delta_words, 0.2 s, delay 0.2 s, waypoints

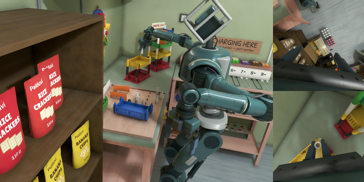R 84 526 2002, -24 86 45, 88 0 47, 19. L 198 535 710, -1 100 0, 64 1 -77, 110. Base. Camera 1580, 3 42 91, 100 -7 0

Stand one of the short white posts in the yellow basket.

R left 4 down 2 away 8 tipaway 0 close 12 L right 1 tipaway 0 B501500500
